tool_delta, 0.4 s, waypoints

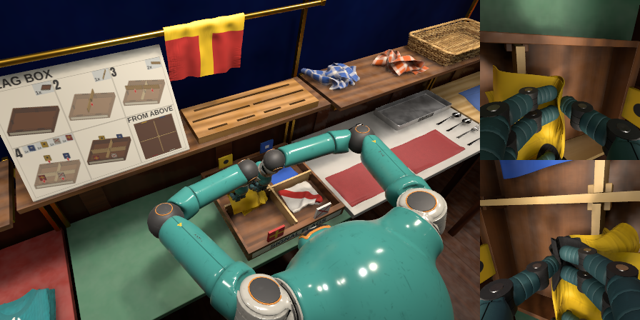R 71 920 777, -22 91 35, 43 42 -80, 0, tips 0 -9 146, 12 8 146, -12 7 147. L -10 919 736, -19 90 38, -43 -43 79, 0, tips 0 8 145, 12 -11 146, -12 -8 147. Base. Camera 1795, 1 71 70, 100 -2 0

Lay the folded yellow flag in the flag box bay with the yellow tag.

R501466541493500500500t500509496i500495498m500493497 L502532540507500500499t500492497i500505498m500508497 B500500500
